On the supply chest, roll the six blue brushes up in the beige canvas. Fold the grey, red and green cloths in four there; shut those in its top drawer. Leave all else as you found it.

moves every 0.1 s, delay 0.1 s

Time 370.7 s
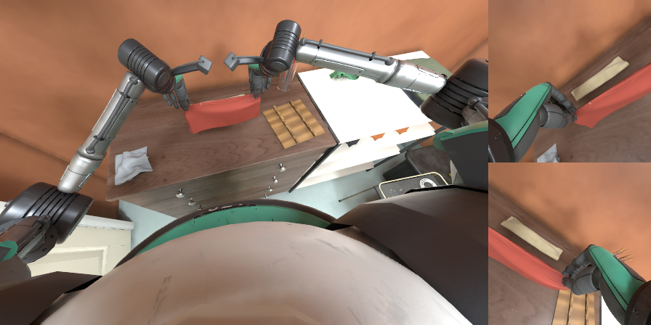C565 R509595355501600500476500597000t515537625i521550625m505549625r487547621l473549609e596548300 L453595342501600500525500403000t515461625i521448626m504450626r487453622l472451609e410579257 E488563

hold
hold
hold
hold
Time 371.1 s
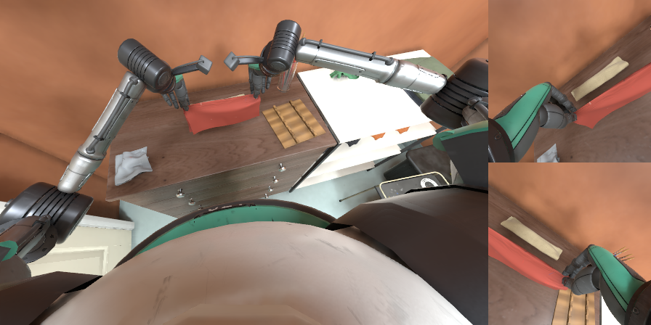C565 R508595355500600500476500597000t515537625i521550625m505549625r487547621l473549609e594548300 L453595342500600500524500403000t515461625i521448626m504450626r487453622l472451609e408579256 E488563

hold
hold
E501501
E514503
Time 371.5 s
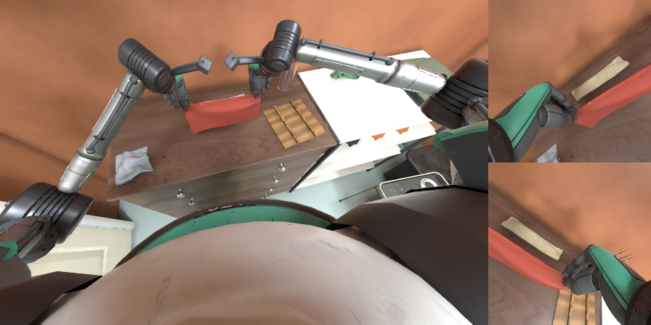C565 R508595355500600500476500597000t515537625i521550625m505549625r487547621l473549609e595548300 L453595342500600500524500403000t515461625i521448626m504450626r487453622l472451609e409579257 E488563

E538507
E561510
E567511
E551508
